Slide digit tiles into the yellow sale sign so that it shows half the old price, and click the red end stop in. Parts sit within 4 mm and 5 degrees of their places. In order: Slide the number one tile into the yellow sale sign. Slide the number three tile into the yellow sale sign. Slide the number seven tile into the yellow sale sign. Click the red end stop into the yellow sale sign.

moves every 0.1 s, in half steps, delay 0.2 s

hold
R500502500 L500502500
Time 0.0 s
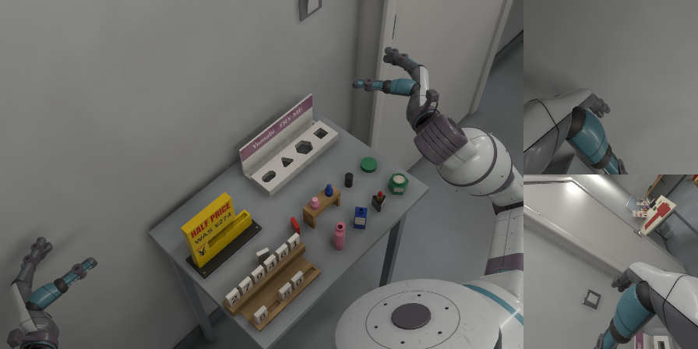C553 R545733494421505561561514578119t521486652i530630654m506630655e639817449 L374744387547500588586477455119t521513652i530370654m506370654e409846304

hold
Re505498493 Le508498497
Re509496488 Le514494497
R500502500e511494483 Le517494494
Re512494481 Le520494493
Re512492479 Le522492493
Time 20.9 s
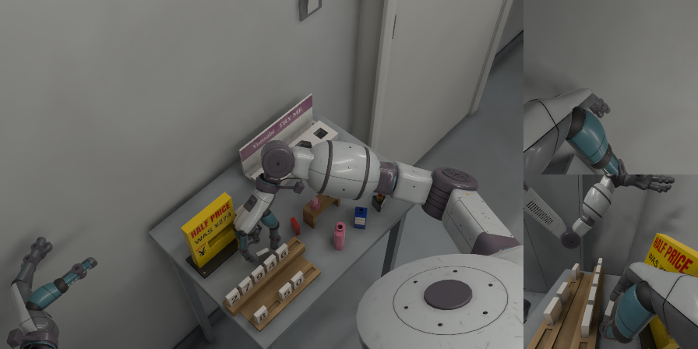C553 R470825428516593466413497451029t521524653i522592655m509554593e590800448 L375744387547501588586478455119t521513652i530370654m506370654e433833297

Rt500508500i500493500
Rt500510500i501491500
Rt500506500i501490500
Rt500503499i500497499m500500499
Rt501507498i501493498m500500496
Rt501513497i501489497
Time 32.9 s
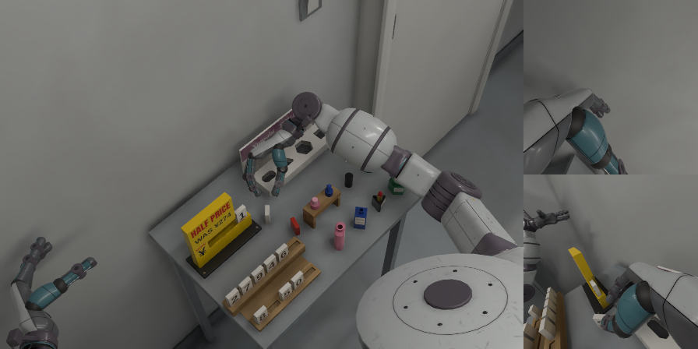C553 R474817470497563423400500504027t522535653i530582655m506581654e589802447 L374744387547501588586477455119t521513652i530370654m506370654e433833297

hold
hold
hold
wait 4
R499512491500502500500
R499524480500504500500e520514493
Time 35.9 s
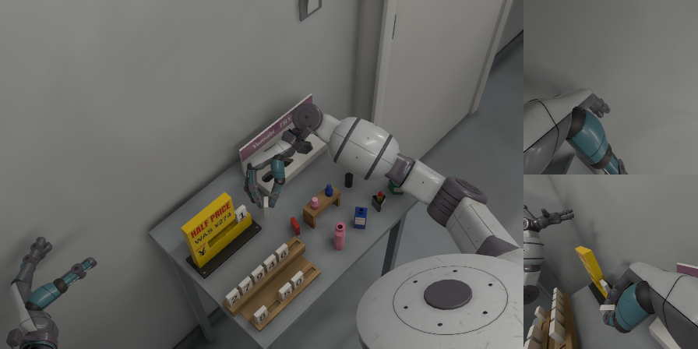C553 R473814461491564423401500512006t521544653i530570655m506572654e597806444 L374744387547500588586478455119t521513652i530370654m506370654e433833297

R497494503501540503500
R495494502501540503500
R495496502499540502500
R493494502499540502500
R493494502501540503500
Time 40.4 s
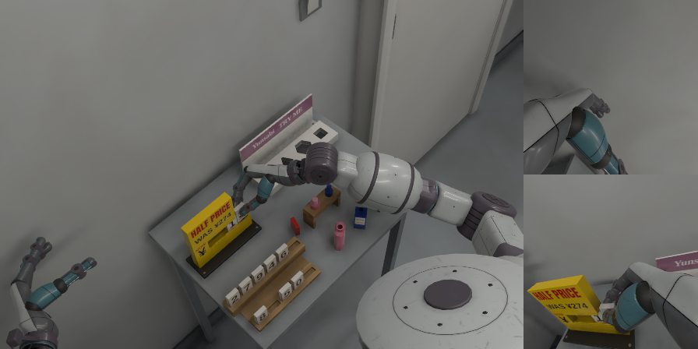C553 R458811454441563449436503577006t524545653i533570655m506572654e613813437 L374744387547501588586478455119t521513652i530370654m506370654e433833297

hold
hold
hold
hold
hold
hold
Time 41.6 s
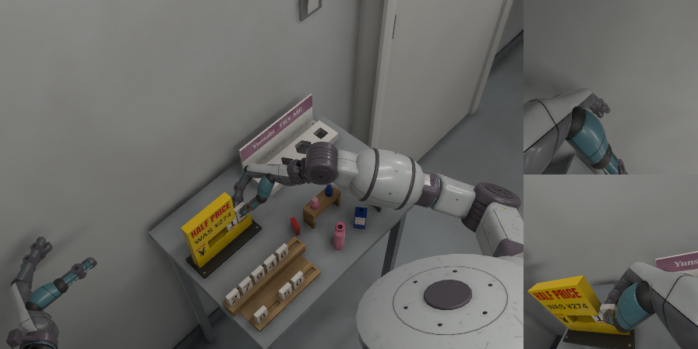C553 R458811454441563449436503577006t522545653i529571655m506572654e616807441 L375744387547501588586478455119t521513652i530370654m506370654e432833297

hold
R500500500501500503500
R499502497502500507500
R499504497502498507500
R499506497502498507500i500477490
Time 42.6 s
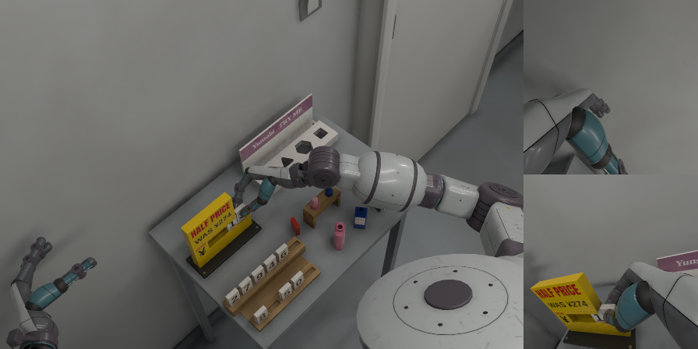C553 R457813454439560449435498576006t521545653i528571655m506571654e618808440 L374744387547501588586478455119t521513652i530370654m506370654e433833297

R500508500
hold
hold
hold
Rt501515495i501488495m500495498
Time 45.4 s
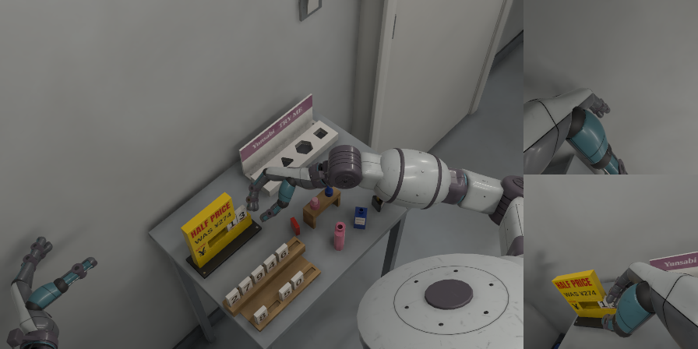C553 R471805441441563449434498575024t522537653i530581654m506581654e632803438 L375744387547500588586478455119t521513652i530370654m506370654e433833297

R485516400502496494500
R482518409
R484514431501496496500
R490510453
R493504478
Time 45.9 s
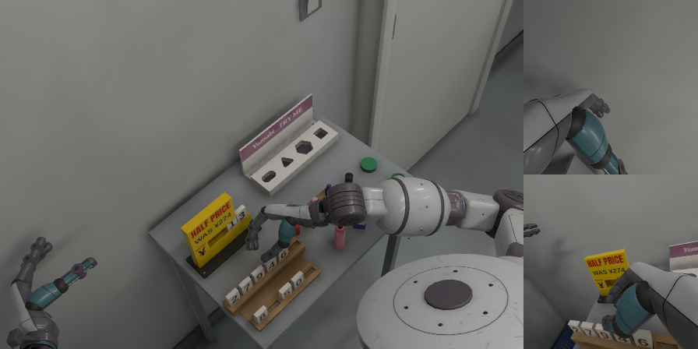C553 R469808415444566449432499573026t521535653i530581655m506581654e626813434 L374744387547501588586478455119t521513652i530370654m506370654e432833297

R498504493
hold
hold
hold
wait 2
R492510493
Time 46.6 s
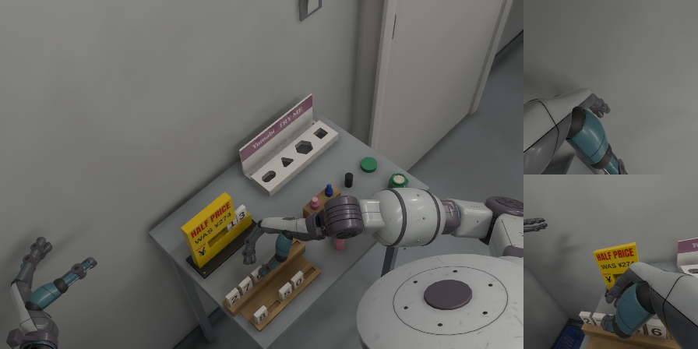C553 R468809410446566448431500572026t521535653i530581655m506581654e624814434 L374744387547501588586478455119t521513652i530370654m506370654e432833297

R484522485
R476534478
R475538477500500500500
R476536478e480522486
R482528480
R489516489
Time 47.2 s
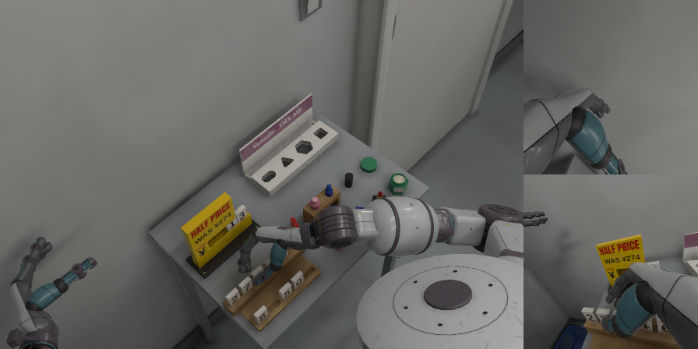C553 R463816406446566448431500572026t521535653i530581655m506581654e619820430 L374744387547501588586477455119t521513652i530370654m506370654e432833297

hold
hold
hold
R496504499t500503500i500495499m500497500
R493508495t500505500i500494499m500496500
Ri500494500m500496500
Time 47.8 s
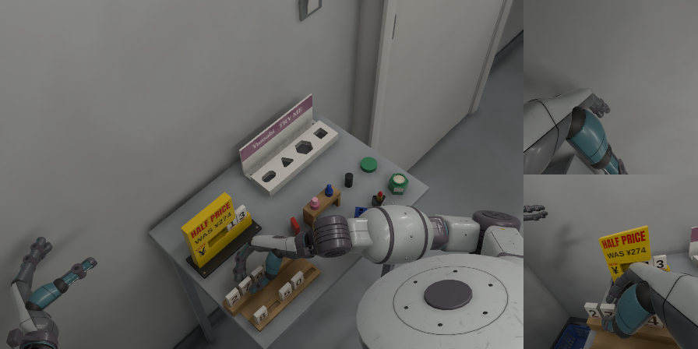C553 R461819404446566448431500572026t521535653i530581655m506581654e618822429 L375744387547501588586478455119t521513652i530370654m506370654e432833297

R499502497t500504500i500496500m500496500
Rt500504500i500496500m500496500
R500498500t500504500i500495500m500496500
R500486500t500504500i500496500m500495500
R500470500t500499500i501500500m500495500
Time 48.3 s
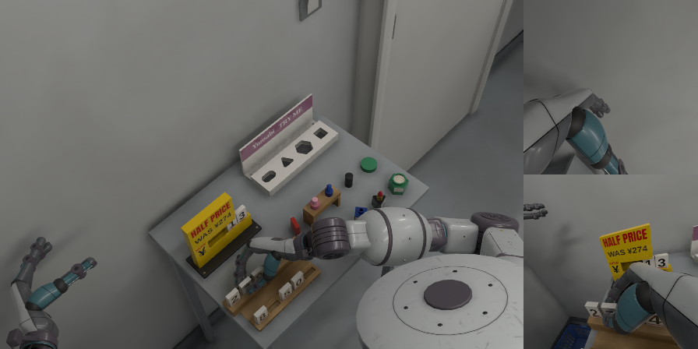C553 R460820403446566448431500572012t522541653i530573654m506574654e617823428 L374744387547501588586478455119t521513652i530370654m506370654e432833297

R500444500t500505499i500496499m500499500
R498426506t501518494i500489496m500497498
R494418528t503529489i499482493m500494496e473460541
R489424551t504531487i499480491m501491495
R489442579t504530488i499479491m501490495
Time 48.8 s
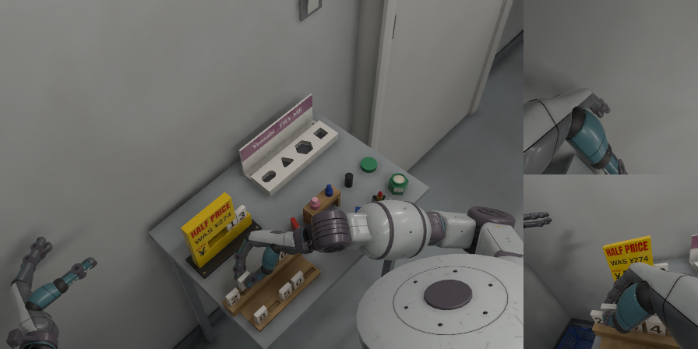C553 R460808404446566448431500572007t521544653i530570655m506572655e612817434 L375744387547500588586478455119t521513652i530370654m506370654e432833297

R495466595
R511492603500502500500
R524508604501502503500
R534522601501502503500
R538530596e558474501
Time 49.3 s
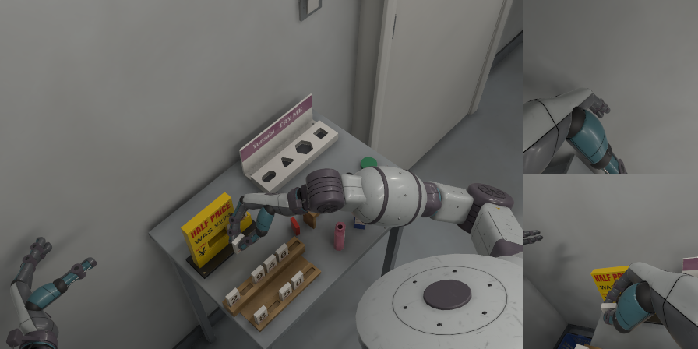C553 R460798426446566449431500573006t521544653i531570654m506572654e616807441 L374744387547501588586477455119t521513652i530370654m506370654e432833297

R540536595
R537536594502502501500
R520536587
R499532579500502500500
R486524559
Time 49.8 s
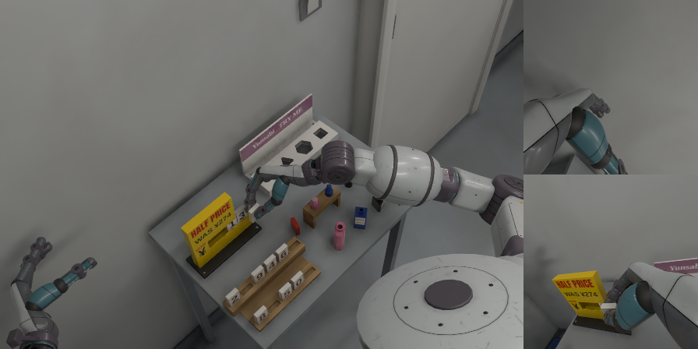C553 R469806452444566450432498573006t521544653i531570654m506572654e627802441 L375744387547501588586478455119t521513652i530370654m506370654e433833297

R481516538
R487506516
hold
hold
hold
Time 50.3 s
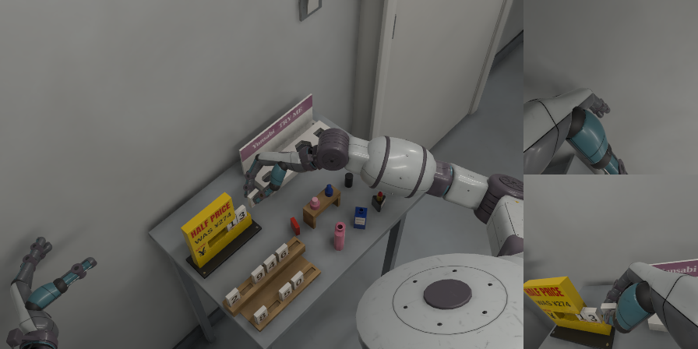C553 R466811463444566449432499573006t521544653i531570654m506572654e623803442 L374744387547501588586477455119t521513652i530370654m506370654e433833297

hold
hold
Rt505530488
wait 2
R496504494498504499500
R490508487496506499500
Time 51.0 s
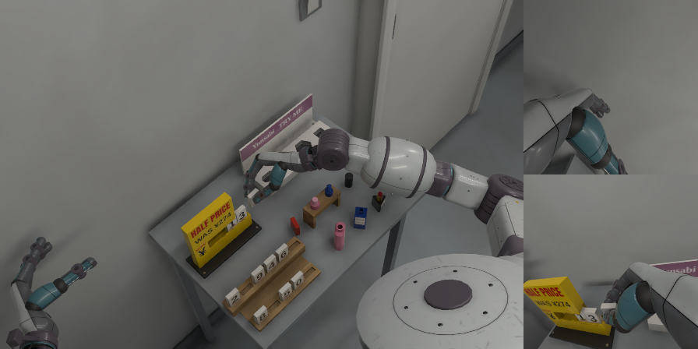C553 R466811463444566450432499574006t522544653i531570654m506572654e623803442 L374744387547501588586478455119t521513652i530370654m506370654e433833297

R486510482496508499500
R482508480497508497500
R481506478
R478500479500502500500
R478500479e482504502
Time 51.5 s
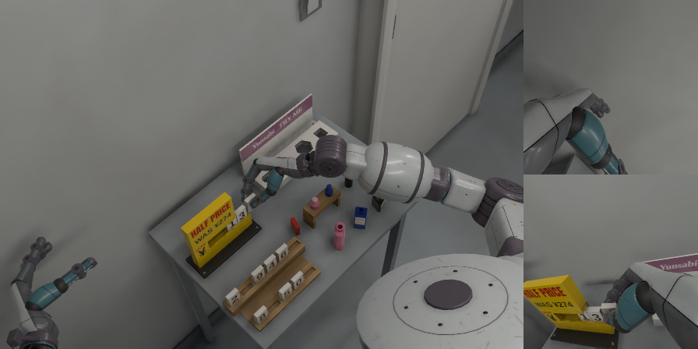C553 R463813459442566451437502577006t522544653i531570654m506572654e620806441 L375744387547501588586478455119t521513652i530370654m506370654e433833297

R478500479
R481498482
R484500485
R490500492
R494502493
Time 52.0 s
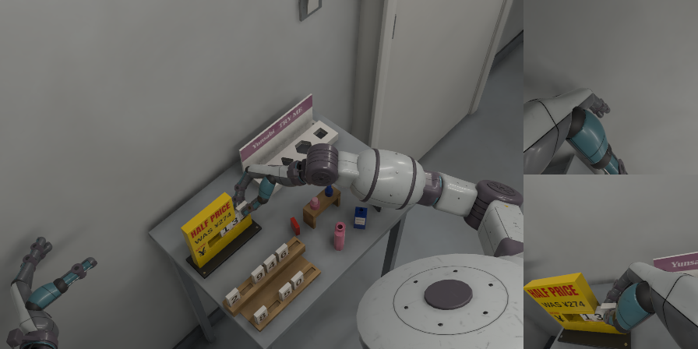C553 R457812454442566452437501578006t522544653i531570654m506572654e616808441 L374744387547501588586478455119t521513652i530370654m506370654e433833297

hold
Rt506530488m500490495
hold
hold
R502502501
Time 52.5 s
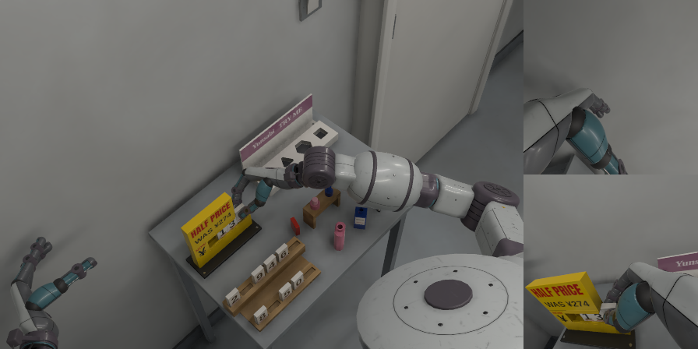C553 R456813453442566452437502578006t522544653i531570654m506572654e615808441 L374744387547501588586478455119t521513652i530370654m506370654e433833297

R502504501
R503506499502500501500
R500508500
R500508500
R500508500
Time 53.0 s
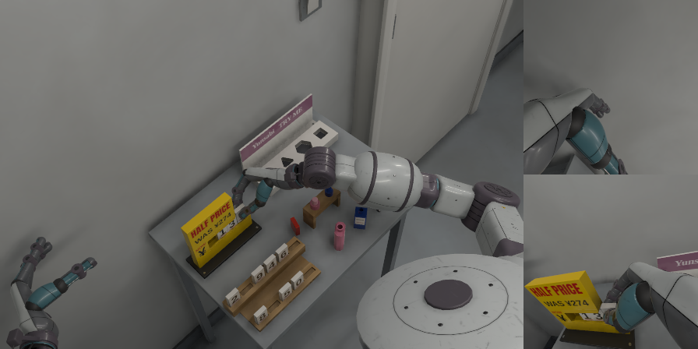C553 R457814453442566452437501578006t522544653i531570654m506572654e615808440 L374744387547501588586478455119t521513652i530370654m506370654e433833297

hold
R501502498
hold
hold
R500500500t505523492i498484494m501492497
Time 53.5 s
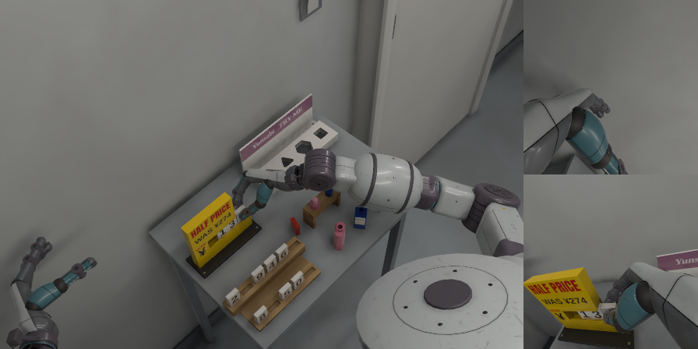C553 R457815453442566452437501578006t522544653i531570654m506572654e616809440 L374744387547501588586477455119t521513652i530370654m506370654e433833297

Rt502508498i499494498m500497499
Rt500499500i501500500m499500500
Ri501500500m500501500
Ri500501500
Rt500500499m500501499
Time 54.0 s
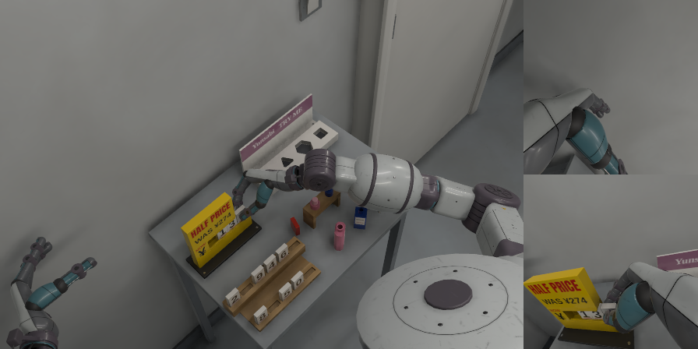C553 R457815453442566452437501578009t521542653i531571655m505573655e616809440 L374744387547501588586478455119t521513652i530370654m506370654e433833297

Rt500498499i500503499m500503499
Rt500493500i500508499m500507500
Rt500491500i499511499m500509500
Rt500494501i499508501m500505501
hold
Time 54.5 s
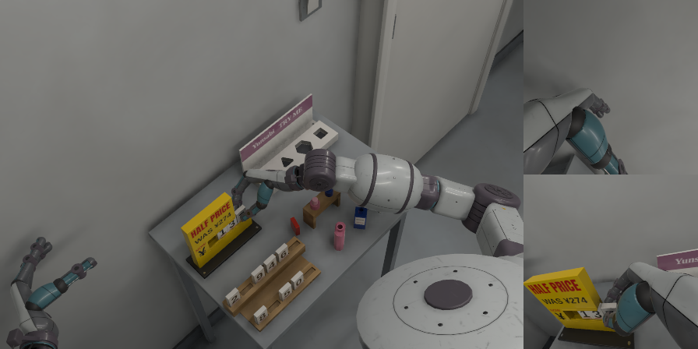C553 R457815453442566452437501578023t521536653i531579654m505581654e616809440 L374744387547501588586478455119t521513652i530370654m506370654e433833297

hold
Ri500499500
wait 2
R506494507
R516486515
R528476526
R538470530501502498500
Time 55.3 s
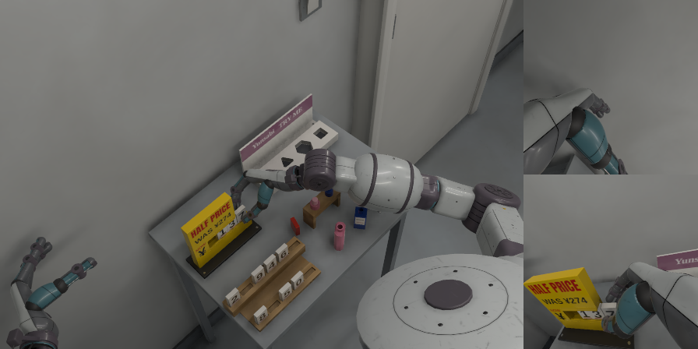C553 R457814454442566452437501578028t521533653i530582655m505582655e617808440 L374744387547501588586477455119t521513652i530370654m506370654e433833297

R540474524505504491500
R536484512508504486500
R525494501508504486500
R516500498506504490500
hold
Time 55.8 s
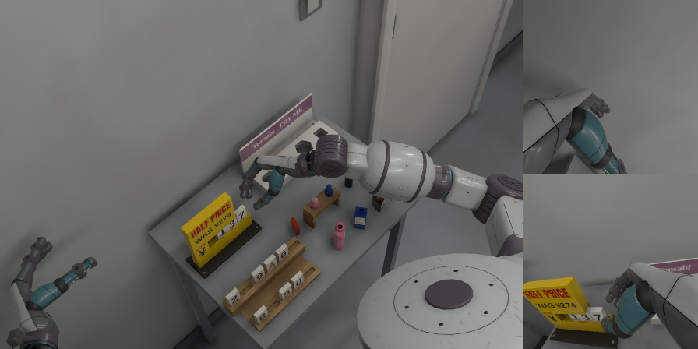C553 R467809459445571456439502579028t521533653i530582655m505582655e623802443 L375744387547501588586478455119t521513652i530370654m506370654e433833297

hold
hold
Rt500499500i499502500m500499499
Rt500489502i498514503m501490493
Rt500472502i496528502m502475471
Rt501464500i494538498m502474451
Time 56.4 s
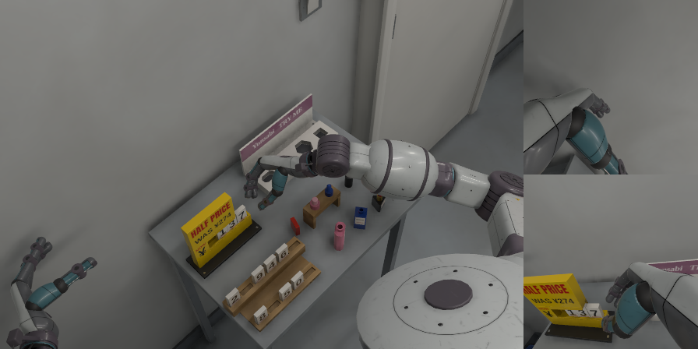C553 R468809459447574459440502580029t521533654i530584655m506581654e623801443 L374744387547501588586478455119t521513652i530370654m506370654e433833297

Rt501466497i494532495m502486457
Rt500478496m501499472
Ri498507498m500500487
hold
Rm500499497
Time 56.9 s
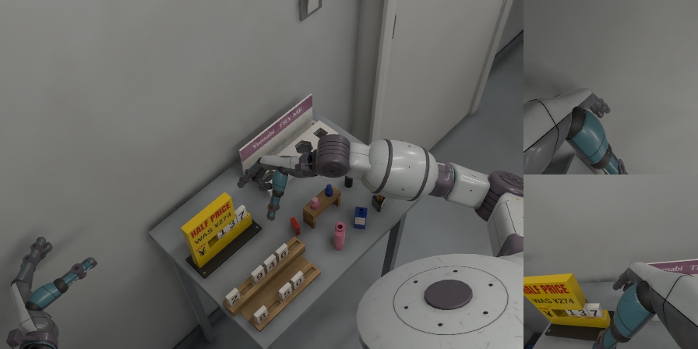C553 R468809459447574459440502580083t522488653i522629653m508555598e623801443 L374744387547501588586478455119t521513652i530370654m506370654e433833297

hold
R503502497503500499500t500508501i500497501
R508502495505502493500t500512502i499494502
R516504491510504487500t500513501i499491502
R527506487514508480500t500511500i500489501
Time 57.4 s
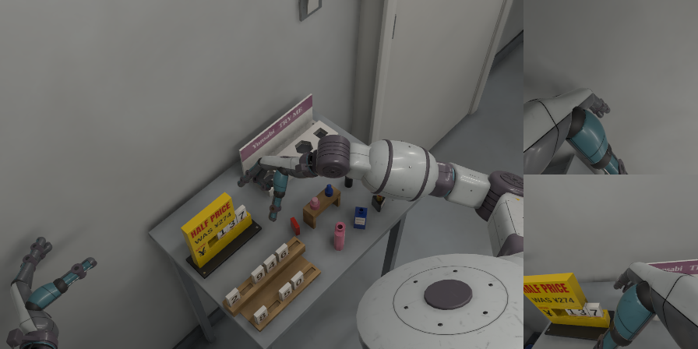C553 R469810458448575460441502581076t521494653i522627654m508554593e623801443 L374744387547501588586478455119t521513652i530370654m506370654e433833297

R533510483519510473500t500510500i500490500e501476513
R537510482520512469500t500510500i500494499
R540510481521512467500t500511500i500494499
R538512480521510467500t500511500i500492500
R538512480521510467500t500510500i500490500
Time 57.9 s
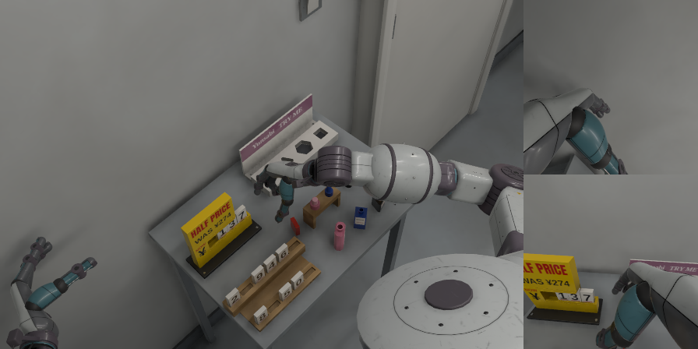C553 R478813455464590477449501586051t521511653i521611655m508554593e623796446 L375744387547501588586478455119t521513652i530370654m506370654e433833297

R538514480521512467500t500508500i500490500
R536512480521512467500t500501500i500490500
R533512481520510469500t500501500i500496500
R527510485516508474500t500502500i500495500e469488514
R521508489512506479500t500499500i500498500
